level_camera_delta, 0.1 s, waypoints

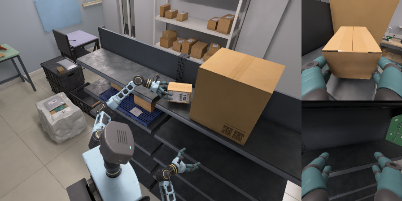R 248 1004 630, 77 22 60, 60 4 -80, 104, tips 18 -60 131, 19 60 132, -19 60 132, -19 -60 131. L 136 758 968, 94 28 -19, -18 -5 -98, 90, tips 18 54 132, 19 -52 132, -19 -52 132, -19 54 132. Base. Camera 1161, 1 65 76, 100 -1 0

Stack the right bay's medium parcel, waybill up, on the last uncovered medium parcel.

R498500498500500500501i500501500m500500500r500499500 L450470450467508482486t500480501i500534499m500534499r500466500 B500500500
